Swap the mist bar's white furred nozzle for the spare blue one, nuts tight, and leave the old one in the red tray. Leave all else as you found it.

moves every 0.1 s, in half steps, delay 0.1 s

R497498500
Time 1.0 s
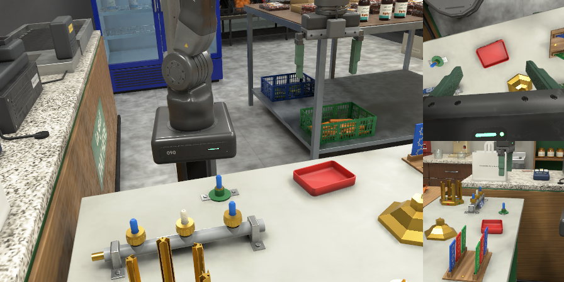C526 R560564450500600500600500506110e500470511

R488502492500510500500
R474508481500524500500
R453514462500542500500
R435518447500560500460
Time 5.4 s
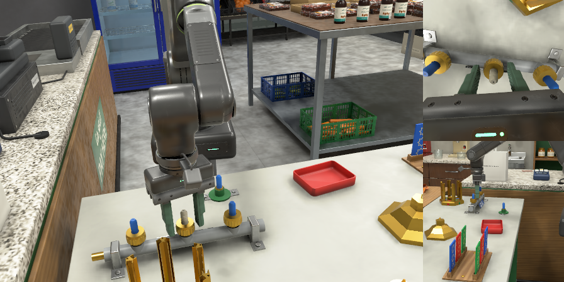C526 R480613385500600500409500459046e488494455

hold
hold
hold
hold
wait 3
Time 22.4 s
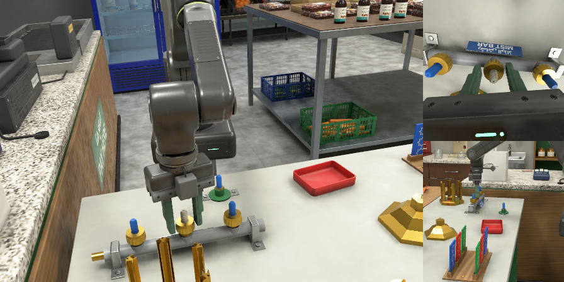C526 R480612385500600500592500539041e488494456

R500498503498614499500
R500498503500614500500
R502498501500614500500
R499500502500614500500
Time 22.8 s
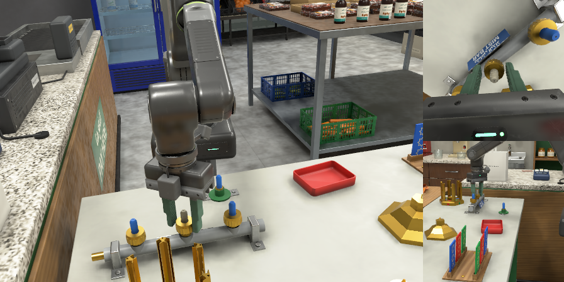C526 R480611385500600500586500448041e488494456

R499500502500614500500
R499498502500614500500
R502498501498614499500
R500498503498614499500
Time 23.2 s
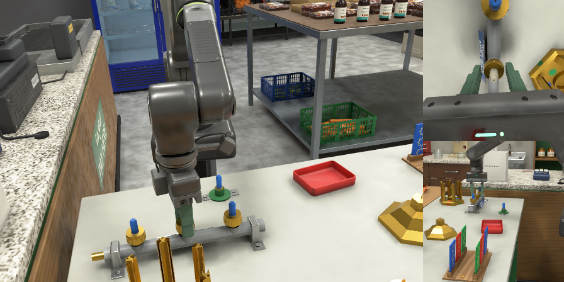C526 R480612385500600501529501404041e488494456

R500498503500606500481
R499498502500564500500
R500500500500514500500
R500498503500458500500
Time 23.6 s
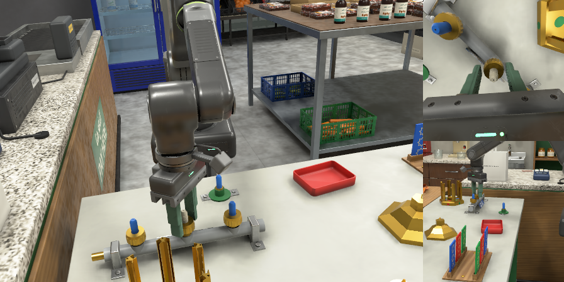C526 R480611385500600500452500412041e487494456

R500498503500414500500
R500496503500392500500
R500496503500386500500
R500496503500386500500
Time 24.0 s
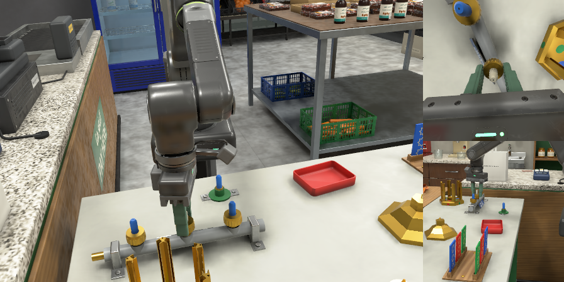C526 R480612384500600500501500400033e487494456

R500496503500386500500
R500494503500386500500
R500494503500386500500
R499494504500386500500
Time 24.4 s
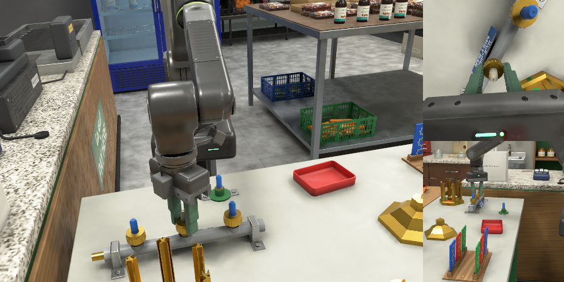C526 R480611384500600500575500433033e487494456

R499494504500384500500
R499492504500384500500
R499492504500386500500
R499494504500386500500
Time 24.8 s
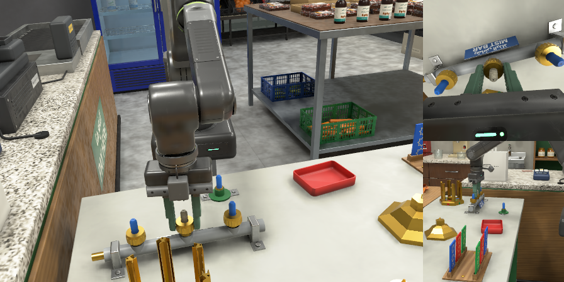C526 R480611384500600500599500511033e488494456

R499494504500386500500
R498494506500386500500
R496494505500386500500
R496494505500386500500
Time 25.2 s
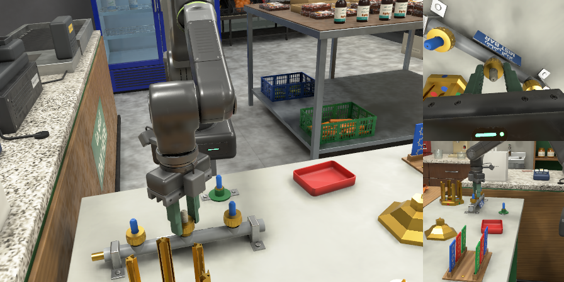C526 R481611384500600500559500581033e488494456

R497494503499386502500
R497494503499386502500
R497494503499384502500
R496494502499384502500
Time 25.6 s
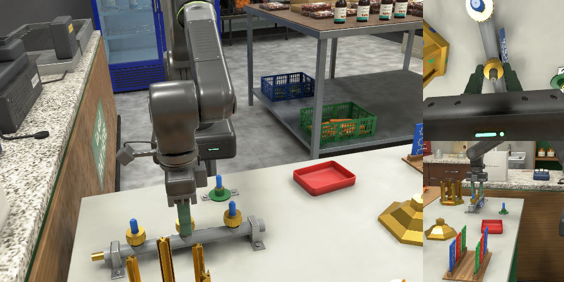C526 R481611385500600500480500598033e488494456

R497494503500386500500
R499498502500388500500
R499498502500394500500
R499498502500432500500
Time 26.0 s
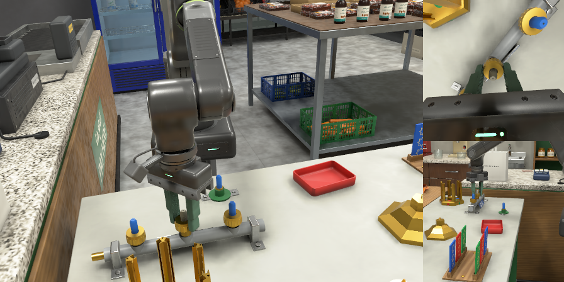C526 R480611385500600500414500551033e487493456

R500498500500474500500
hold
hold
R500480503
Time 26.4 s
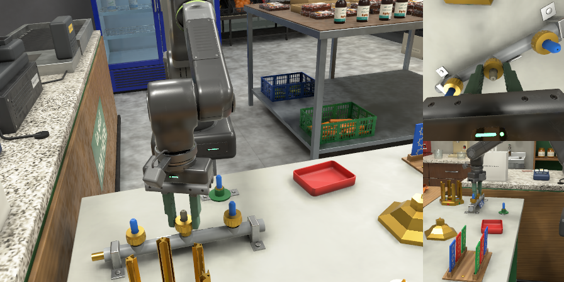C526 R480611384500600500403500522033e487494456

R500462503
R500450503
R500450506
R509454529
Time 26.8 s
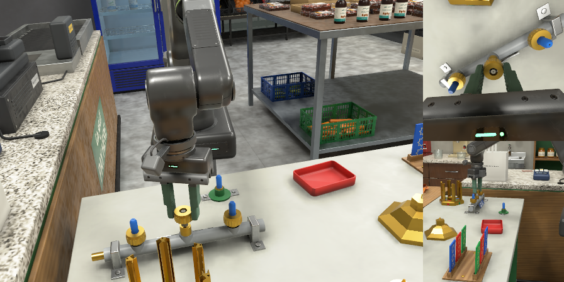C526 R480604385500600500403500522033e487491459

R521460555
R532472583
R537486598
R539496605
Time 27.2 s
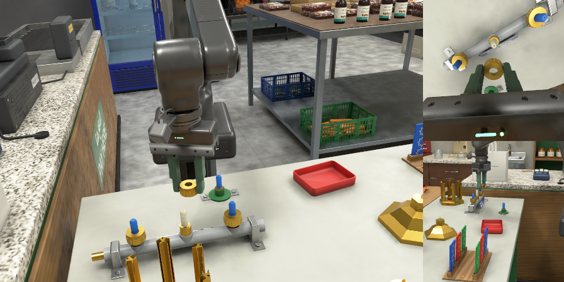C526 R484597395500600500403500522033e488483470

R541500606
R539500602
R536498597
R529498577
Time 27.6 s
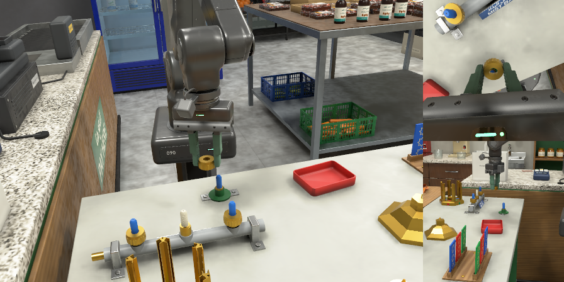C526 R491596414500600500403500522033e490476486

R520498554
R511498528
hold
R499500502
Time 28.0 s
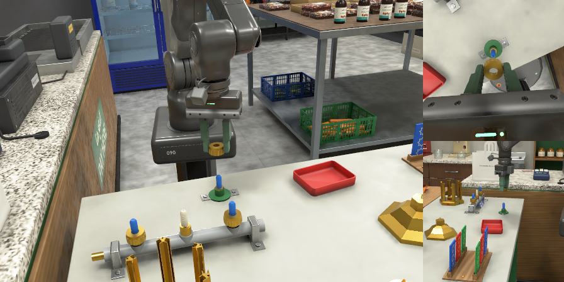C526 R497596429500600500403500522033e490473494

hold
R499502502
R500518500
R500538500
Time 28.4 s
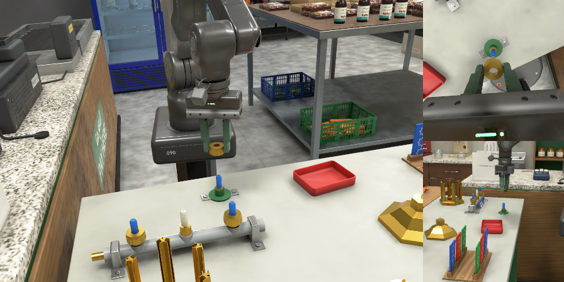C526 R497596429500600500403500523033e490473494

R498556499
R497562500
R499554502
R499540502
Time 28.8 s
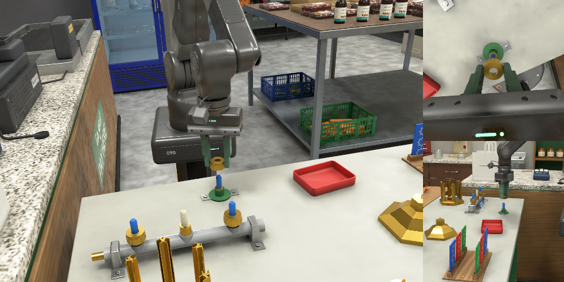C526 R497607429500600500403500522033e493476486

R499532502
R499532502
R500532503
R502528501500500500510
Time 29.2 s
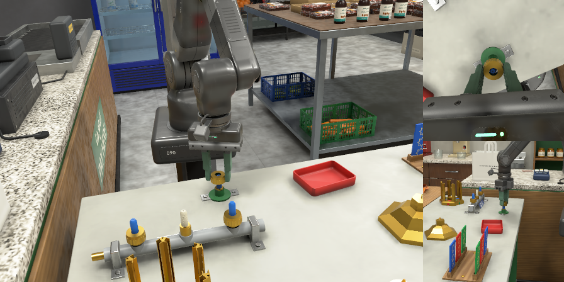C526 R497615429500600500403500522033e496479479

R500516500500500500508
R499504502
hold
hold
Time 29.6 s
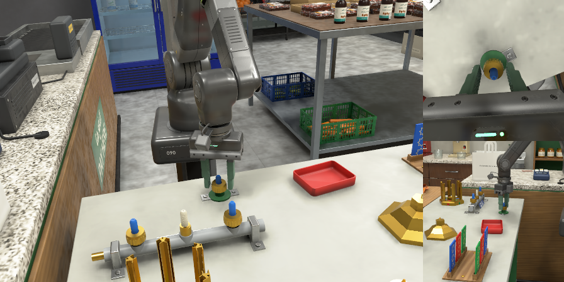C526 R497619429500600500403500522043e497481476

hold
hold
hold
R499480502
R500456500
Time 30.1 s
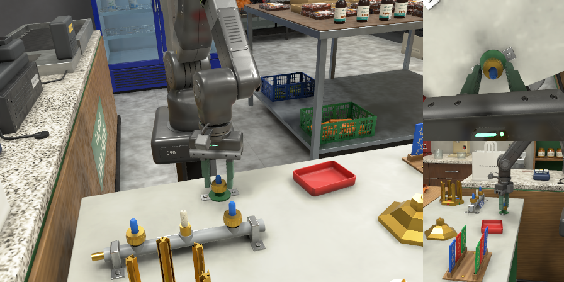C526 R497619429500600500403500522041e497481476

R498430496
R495416490
R486418467
R477432441
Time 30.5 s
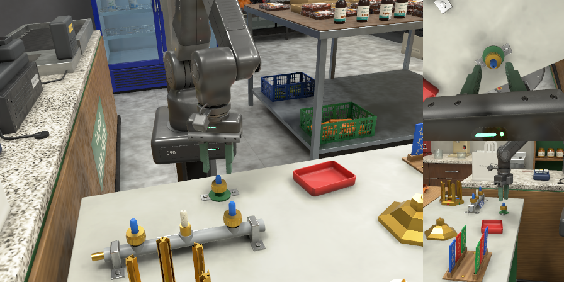C526 R496606428500600500403500522041e493476486

R467460419500500500500
R463482408500500500485
R462496404
R463500405
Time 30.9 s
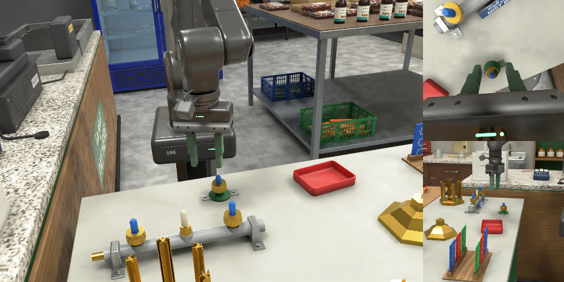C526 R490597412500600500403500522041e490477482

R463504405
R465508409
R472524428
R479538453
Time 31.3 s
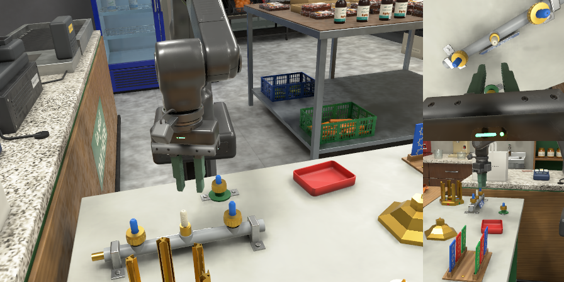C526 R483598391500600501403500522026e488486467

R490542478
R495534493
R500520500
hold
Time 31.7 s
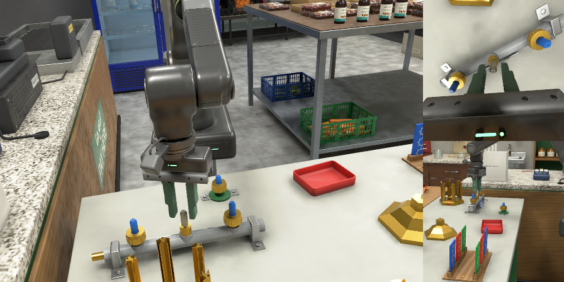C526 R480605384500600501403500522026e487492458

hold
R500496503499500502481
hold
hold
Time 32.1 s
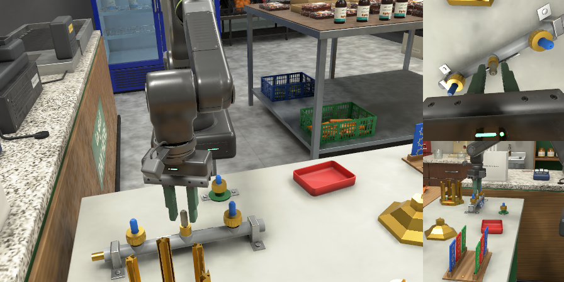C526 R480607384500600500403500522026e487492458

hold
hold
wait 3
R500482503
R502462504
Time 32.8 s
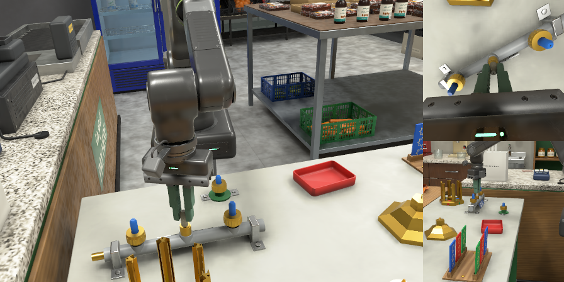C526 R480607385500600500403500522012e487492458

R512440510
R527432518
R554442536
R578462551
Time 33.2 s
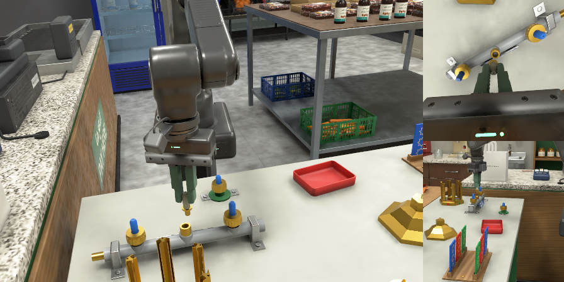C526 R482598386500600500403500522012e488487464

R590482561
R591494563501500498500
R591498563
R593500561
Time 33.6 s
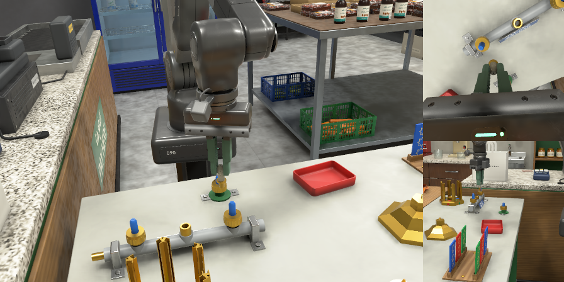C526 R498591396499600500403499522012e494481475

R594498562
R593498564
R591498563
R591500563
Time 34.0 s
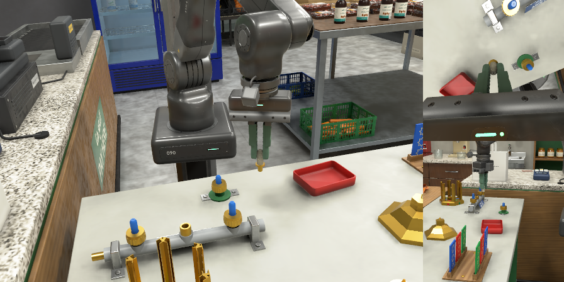C526 R520591411499600500403500523012e501478484

R591498563
R591498563
R591502563
R588508560
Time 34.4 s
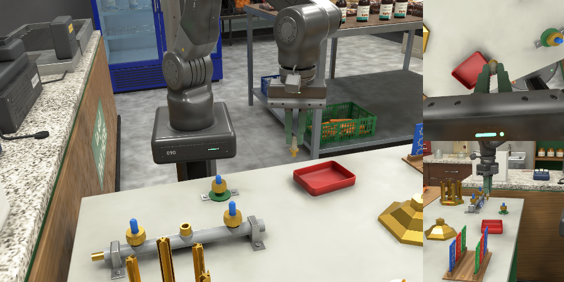C526 R540591424499600500403499522012e507477491

R578530554
R563550543
R537556527
R515548510
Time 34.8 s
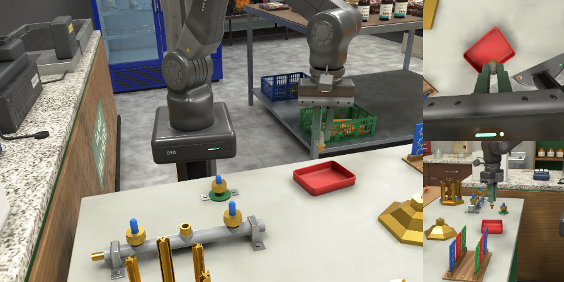C526 R557597435499600500403499523012e516479493

R500528503
hold
R499498502
hold
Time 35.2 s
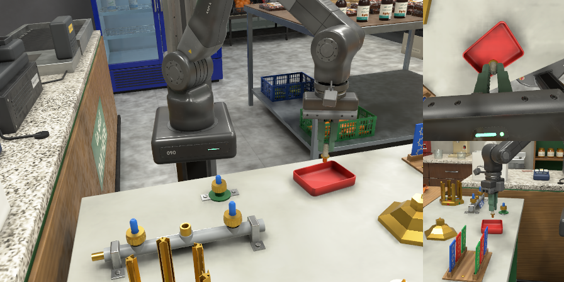C526 R559604437500600500403500523012e520482491

R499502502
R497516500
R497534500
R499546502
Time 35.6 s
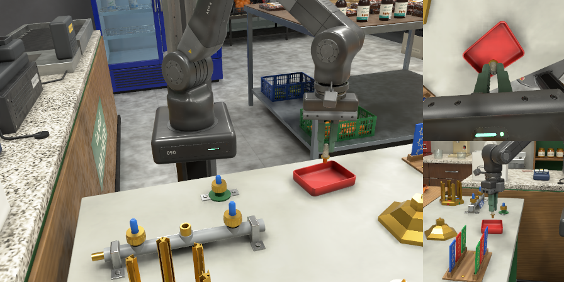C526 R559605437500600500403500523012e521482491

R499546502
R499538502
R497526500498500499514
R496512502
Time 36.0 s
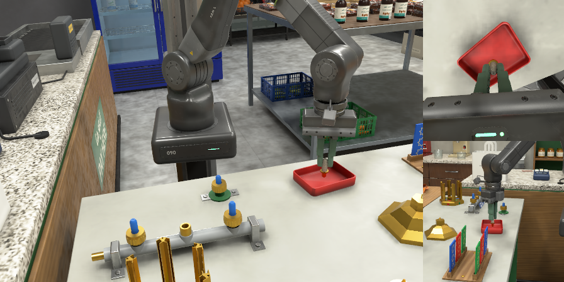C526 R559614437500600500403500522012e525486487

hold
hold
hold
hold
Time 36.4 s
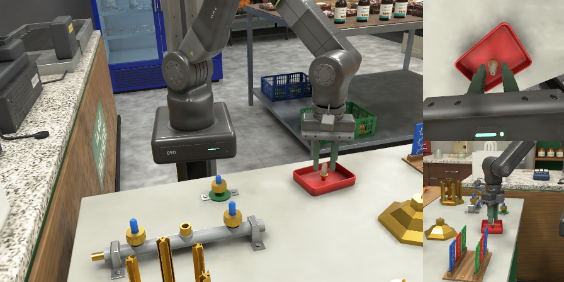C526 R559617437500600500403500523026e526487486

hold
hold
hold
R497498500
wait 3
R499478502
R492456501
R463448497
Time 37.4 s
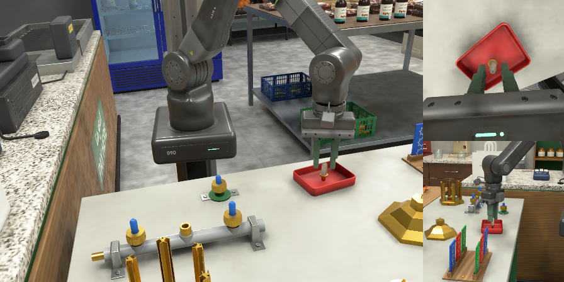C526 R559614436500600500403500522026e525486487

R430454493
R404472489
R394488488
R390498487
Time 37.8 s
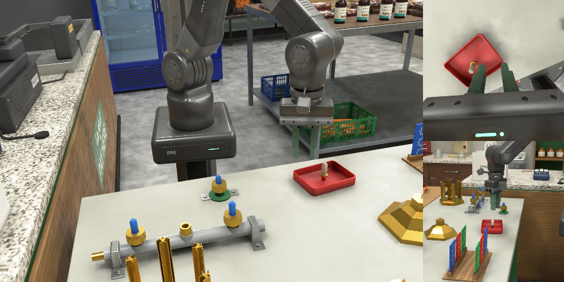C526 R543606435501600500403501523026e515480490

R390498487
R389500489
R390500487
R390502487
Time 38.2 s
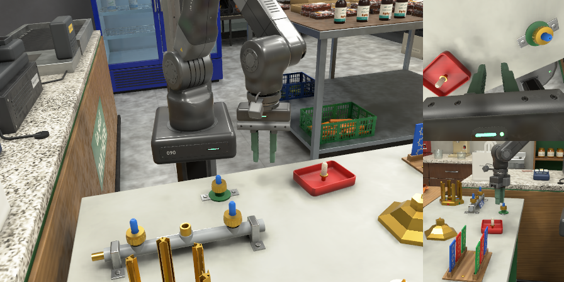C526 R523606432501600500403501523026e504477489

R393504487
R408518490
R430534493
R463542497
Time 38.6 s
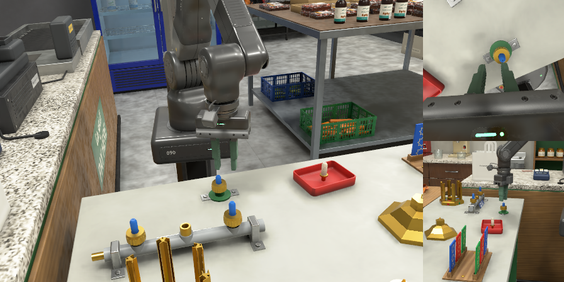C526 R500609429501600500403501523026e495476486

R487536500
R500520500
hold
hold
